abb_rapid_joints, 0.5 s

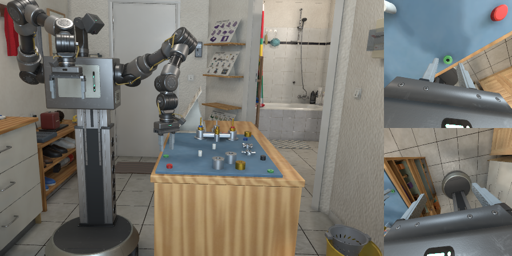R joints 141 -12 -121 91 -44 48 -161, 453 61 1144, 0 0 -100, 0 -100 0, 110. L joints -45 134 5 118 -35 7 2, 411 464 916, 0 -1 -100, 64 -77 0, 45. Torso joints 734. Base. Camera 1725 524 1292, -98 4 -21, 3 100 3
T_ROB_R: MoveAbsJ [140.8,-11.5,-121.4,91.4,-43.7,48.4,-160.6], vmax, fine, tool0;
T_ROB_R: g_MoveTo 110.0;
T_ROB_L: MoveAbsJ [-44.6,133.6,5.2,118.2,-35.3,7.4,2.1], vmax, fine, tool0;
T_ROB_L: g_MoveTo 45.2;
Set_torso [734.3];
Set_base [0.0,0.0,0.0];

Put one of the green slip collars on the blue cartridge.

T_ROB_R: MoveAbsJ [140.8,-11.6,-121.4,91.3,-43.7,48.4,-160.7], vmax, fine, tool0;
T_ROB_L: MoveAbsJ [-46.2,133.5,5.6,118.0,-34.6,6.2,2.1], vmax, fine, tool0;
Set_base [0.1,-0.1,0.0];
